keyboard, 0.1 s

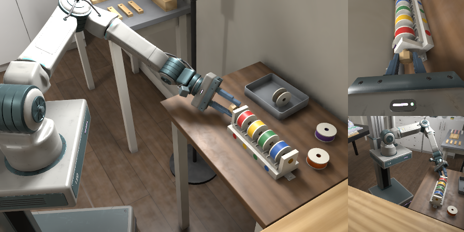R 148 754 834, 82 30 -49, -46 85 -26, 30. Camera 1591, -3 68 73, 100 4 0

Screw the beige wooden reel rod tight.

> i2 l4 x30
